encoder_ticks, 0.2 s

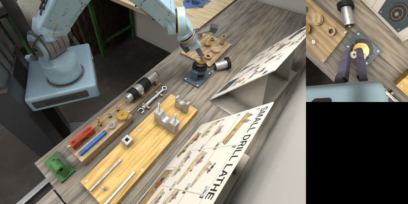R joints 50 41 43 110 91 -20 77, 628 -170 130, 60 -7 -80, -12 -99 0, 14. Torso joints 494. Base. Camera 254 -739 636, 17 60 -78, 95 -30 -2
2613,2517,2542,3302,3080,1822,2928,14,494,0,0,2048

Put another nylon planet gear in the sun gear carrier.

2607,2526,2539,3290,3087,1820,2919,10,494,0,0,2048
